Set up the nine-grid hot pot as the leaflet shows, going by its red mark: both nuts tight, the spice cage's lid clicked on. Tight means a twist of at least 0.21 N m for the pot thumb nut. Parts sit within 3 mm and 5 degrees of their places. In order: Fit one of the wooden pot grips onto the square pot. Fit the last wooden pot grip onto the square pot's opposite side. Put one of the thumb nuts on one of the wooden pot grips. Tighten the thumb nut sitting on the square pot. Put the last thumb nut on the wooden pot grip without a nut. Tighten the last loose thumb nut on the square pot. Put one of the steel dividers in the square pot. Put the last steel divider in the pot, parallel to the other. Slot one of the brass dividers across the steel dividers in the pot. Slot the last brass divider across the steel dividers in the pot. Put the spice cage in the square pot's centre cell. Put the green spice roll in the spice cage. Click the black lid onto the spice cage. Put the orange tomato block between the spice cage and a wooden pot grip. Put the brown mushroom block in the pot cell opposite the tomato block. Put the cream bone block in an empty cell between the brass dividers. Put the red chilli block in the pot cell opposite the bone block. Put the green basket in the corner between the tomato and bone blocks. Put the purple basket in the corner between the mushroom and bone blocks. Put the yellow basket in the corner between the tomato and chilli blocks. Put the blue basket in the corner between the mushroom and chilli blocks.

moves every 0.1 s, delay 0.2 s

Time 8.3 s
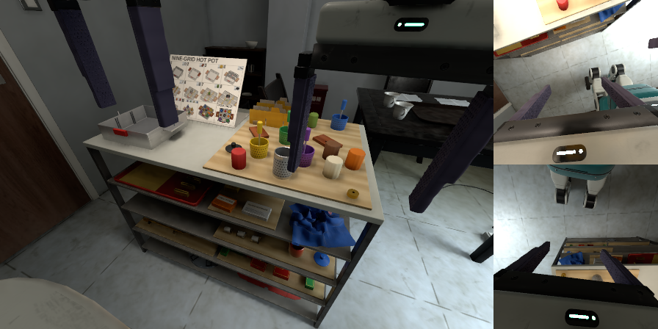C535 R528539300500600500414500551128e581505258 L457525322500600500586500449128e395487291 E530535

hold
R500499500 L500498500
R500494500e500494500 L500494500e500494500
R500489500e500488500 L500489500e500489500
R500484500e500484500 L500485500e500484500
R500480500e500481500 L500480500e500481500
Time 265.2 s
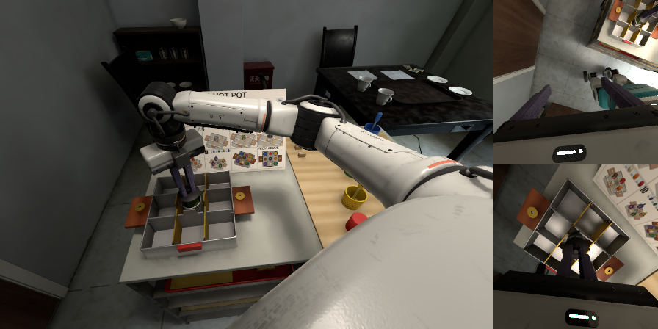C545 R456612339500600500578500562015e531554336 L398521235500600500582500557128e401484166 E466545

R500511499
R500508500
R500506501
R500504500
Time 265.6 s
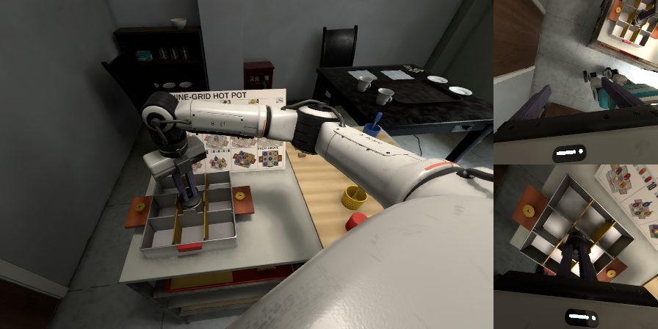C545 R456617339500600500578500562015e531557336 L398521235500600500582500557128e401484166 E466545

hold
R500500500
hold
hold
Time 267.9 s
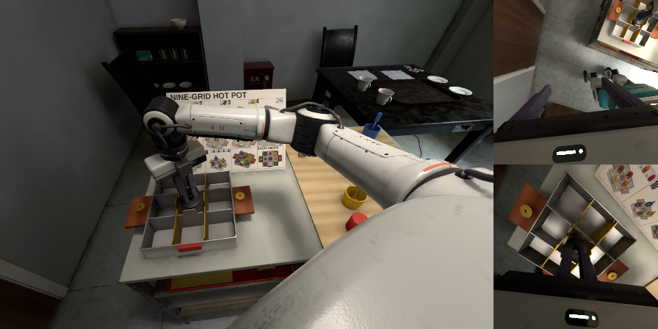C545 R456618339500600500578500562015e530557336 L398521235500600500582500557128e401484166 E466545

hold
hold
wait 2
R500493500
R501484500500500501540
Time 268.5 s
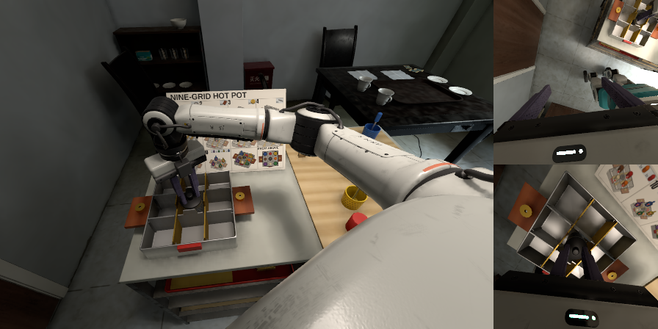C545 R456618339501600500578500562030e530557336 L398521235500600500582500557128e401484166 E466545

R507476501
R516473502500501500500
R528480503
R540490505
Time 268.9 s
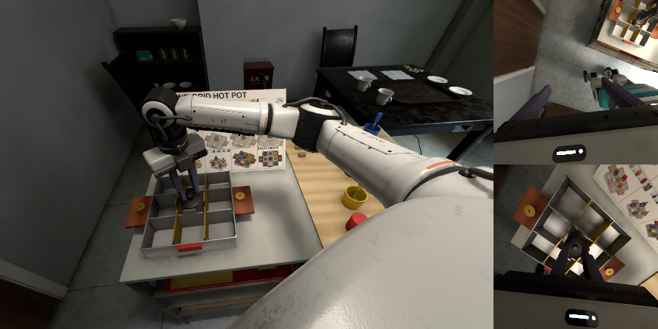C545 R457612340500600500578500562030e532554337 L398521235500600500582500557128e401484166 E466545

R548496506
R550498506
R550499505
R550498505499501499500
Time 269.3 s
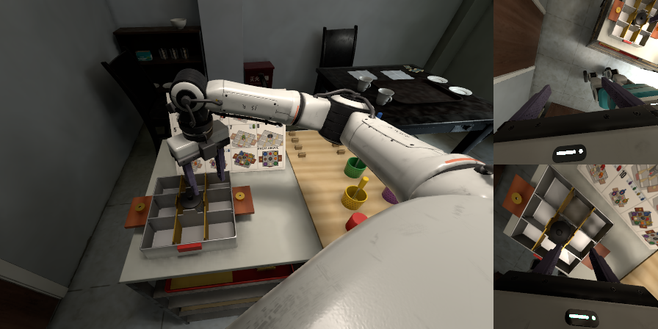C545 R477606342499600500579500561070e554552339 L398521235500600500582500557128e401484166 E466545

R551499506
R551499507
R550498506
R550498506
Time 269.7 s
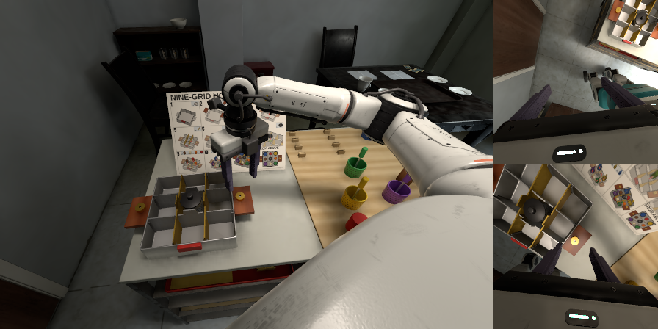C545 R499605345499600500580500561070e576550335 L398521235500600500582500557128e401484166 E466545

R550499506500501500500
R550499506
R550498505
R550498506
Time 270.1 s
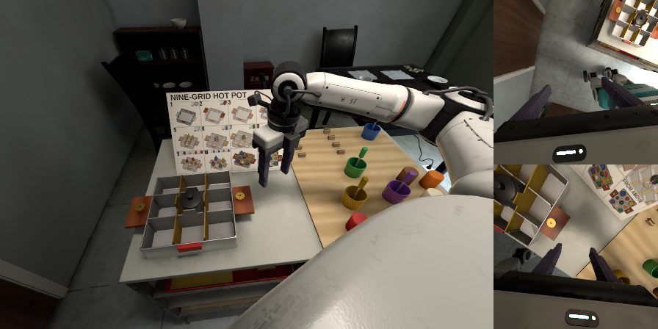C545 R522604347499600500580501560070e596544325 L398521235500600500582500557128e401484166 E466545

R550498506
R550498506500501499500
R550499506
R550499506
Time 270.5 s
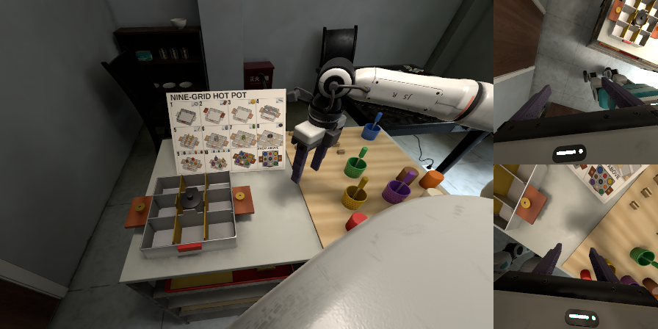C545 R544604350499600500580501560070e611535311 L398521235500600500582500557128e401484166 E466545

R551499506
R551499506500501500500e514486471
R550498506e510490476
R550498507e508492479
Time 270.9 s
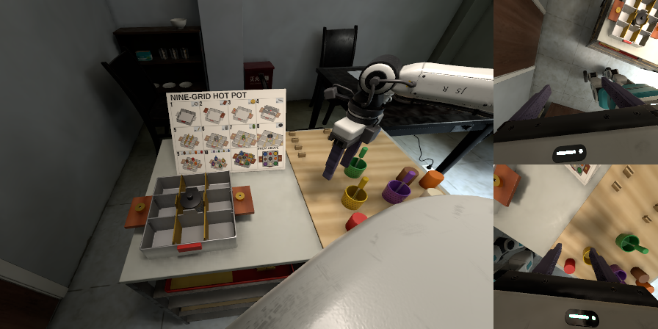C545 R567603353500600500581500559070e619527297 L398521235500600500582500557128e401484166 E466545

R550500506
R550500506
R550499506500501499500
R550500506
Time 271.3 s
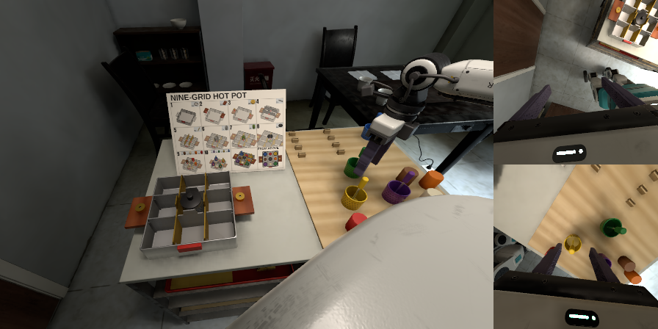C545 R589603356499600500581501559070e622524288 L398521235500600500582500557128e400484166 E466545

R550500506
R550500506
R550500506e501505499
R551500506500501499500
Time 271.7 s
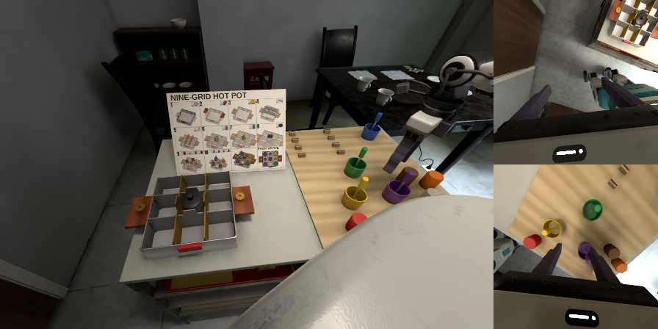C545 R612603358499600500581501558070e623522285 L398521235500600500582500557128e401484166 E466545

R550501507
R550502506
R549503506
R547504506
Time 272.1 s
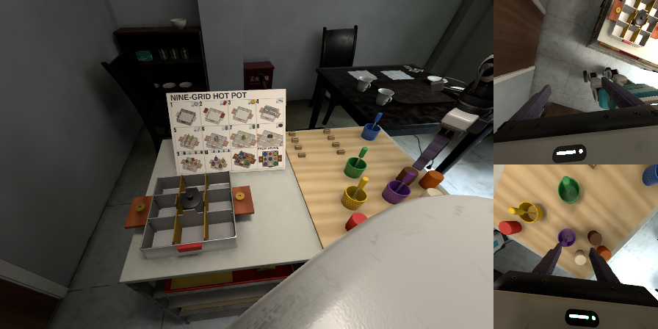C545 R635603361499600499582501557070e622525289 L398521235500600500582500557128e400484166 E466545

R542506506501501499500
R537508505
R527506504500500499500
R517504503
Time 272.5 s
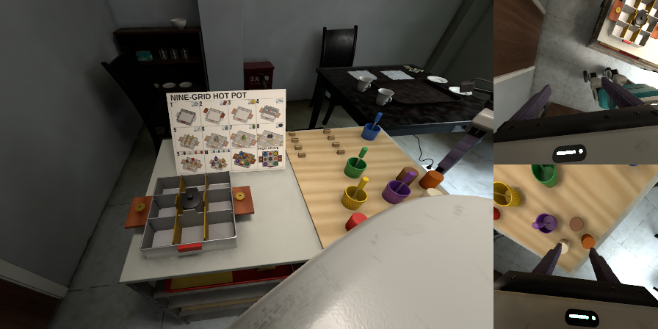C545 R655605363499600500582501557070e618531300 L398521235500600500582500557128e400484166 E466545

R508503502
hold
hold
hold
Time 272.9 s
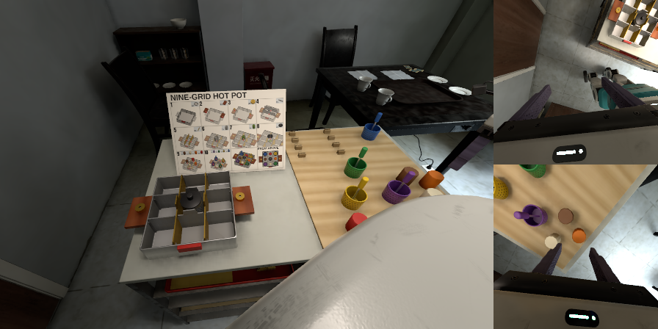C545 R661607364499600500582501557070e615534306 L398521235500600500582500557128e401484166 E466545

hold
R499509503501500499500
R499519506502500498500
R499528509502500498500
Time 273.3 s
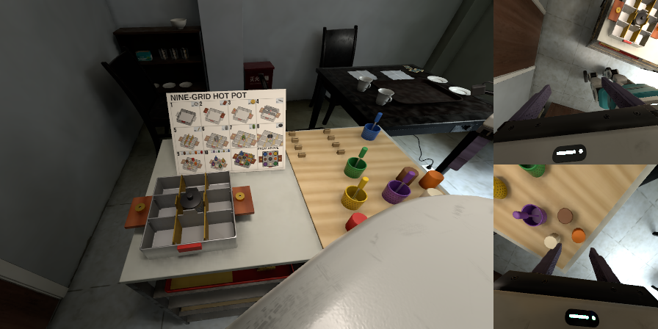C545 R661607365500600500582500557070e615534305 L398521235500600500582500557128e401484166 E466545

R498535510503500497500
R498535508
R500530504501500499500
R500520503501500499500
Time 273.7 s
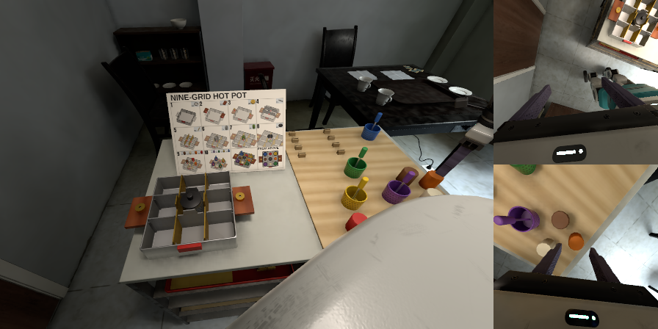C545 R660621368504600503582495557070e613537308 L398521235500600500582500557128e401484166 E466545

R500511501
R501504500
hold
hold
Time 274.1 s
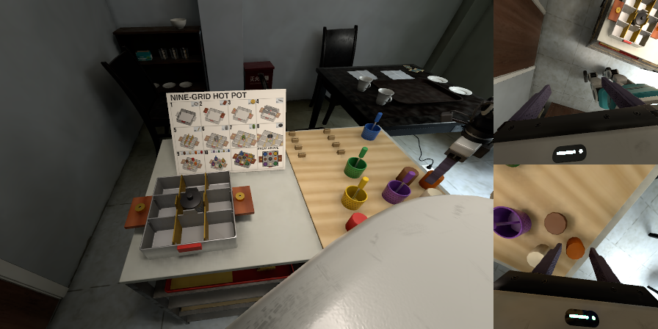C545 R660629369505600504582494557070e611540311 L398521235500600500582500557128e401484166 E466545

R500500500500500500463
hold
hold
hold
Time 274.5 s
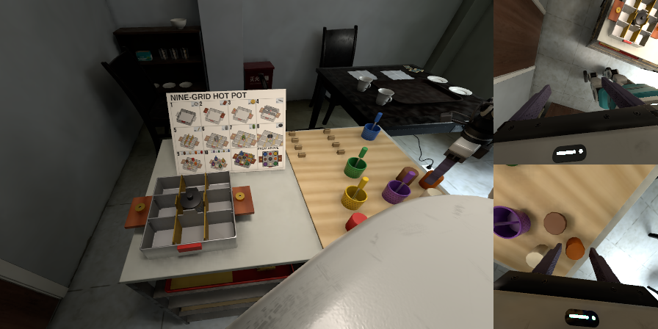C545 R660629369505600504582494556070e611540311 L398521235500600500582500557128e401484166 E466545

hold
hold
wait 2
R500493500
R499483500
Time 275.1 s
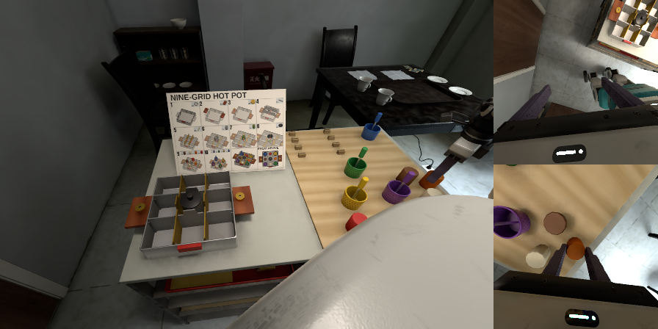C545 R660629369505600504582494557047e611540311 L398521235500600500582500557128e401484166 E466545

R499470499
R498459499
R494454499500500501500
R488454498e511488480
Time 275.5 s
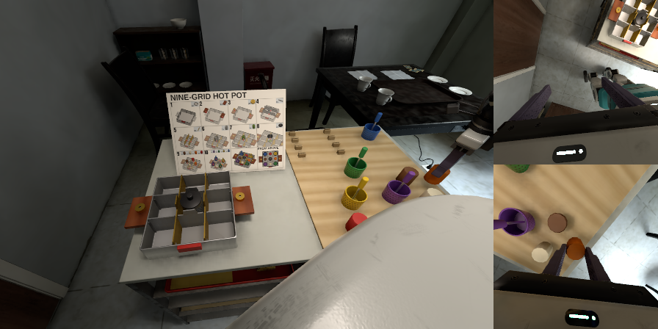C545 R660616369505600504582493557047e615534305 L398521235500600500582500557128e401484166 E466545

R479457497500499500500
R471462496500498500500
R463472494499498501500
R458482493499498502500
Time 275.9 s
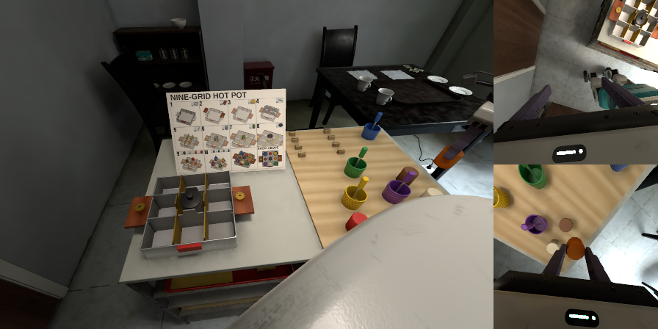C545 R651597368505600505581493558047e620528295 L398521235500600500582500557128e401484167 E466545

R453491493499498502500e505494484
R450497492499498501500e504497489
R449500493499497501500e502497493
R449500493499497502500e501498497
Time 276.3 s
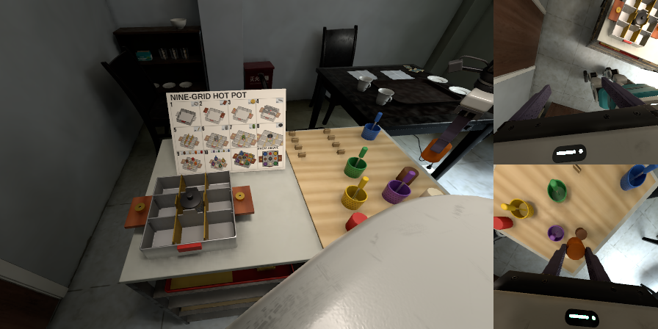C545 R632591365505600504580493560047e623524287 L398521235500600500582500557128e401483167 E466545

R449500492499497502500e501501498
R449501492499497502500
R449502492
R449501493498498501500
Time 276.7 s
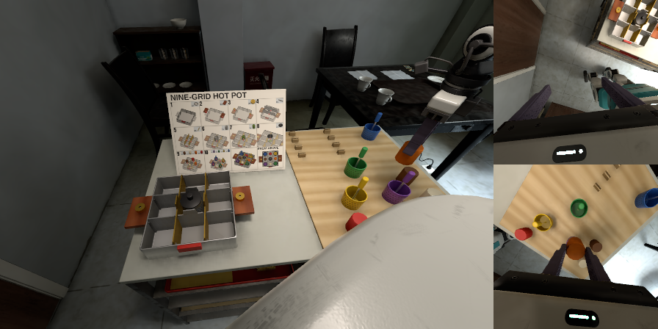C545 R609591362504600504577494564047e623524286 L398521235500600500582500557128e401484166 E466545

R450500493499497501500
R451501493499497501500
R451501492499497501500
R450501492
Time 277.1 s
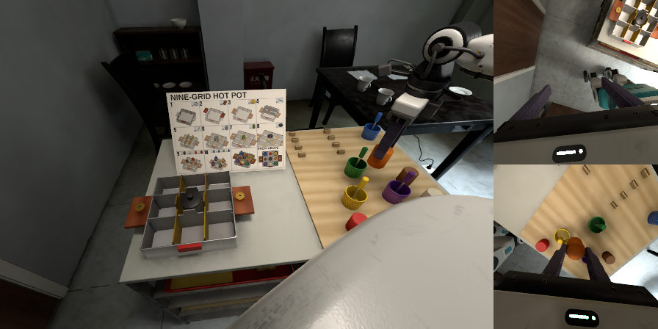C545 R587591358504600503575495566047e622525291 L398521235500600500582500557128e401484166 E466545

R450501493499498501500
R451501493499497501500
R451502493499497501500
R451503493499497501500
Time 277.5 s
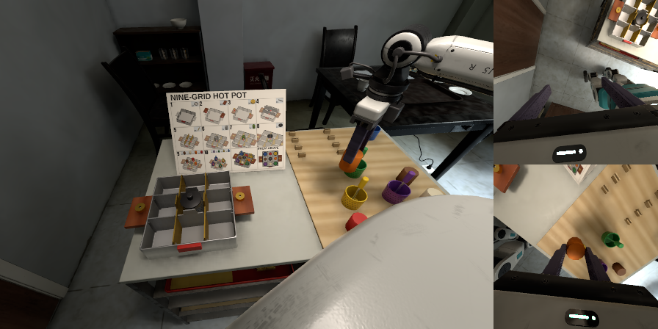C545 R565592355503600502572496569047e617529302 L398521235500600500582500557128e401484166 E466545

R451504493
R451505493500498501500
R451506493500497501500e473517530
R451507493500497501500e469514529
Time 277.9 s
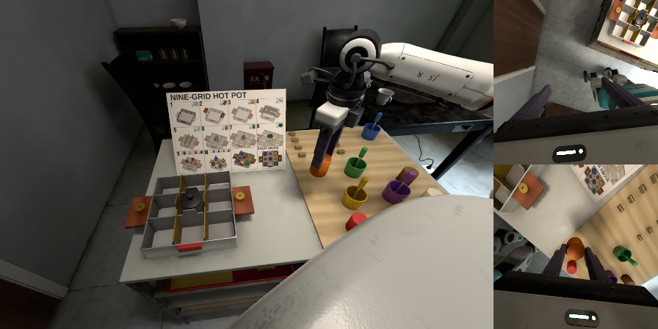C545 R543594352502600501570498572047e607538316 L398521235500600500582500557128e401484166 E466545

R451506493500497501500e464516528
R451507493499498501500e462515526
R451508493499498501500e460515523
R451507493500497501500e456513521
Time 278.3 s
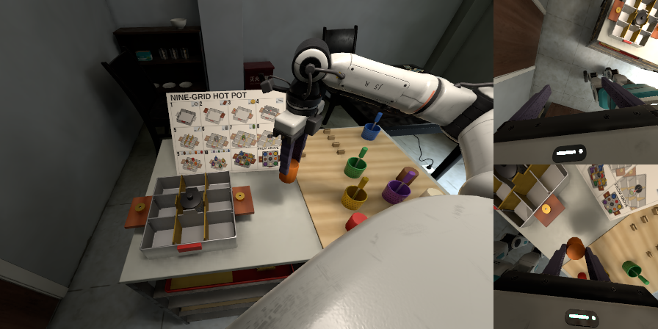C545 R521597348502600500567499575047e591545328 L398521235500600500582500557128e401484166 E466545

R451507492500497501500
R451506493500498501500
R452506493500498501500e458500512
R454507493500497501500e460497509
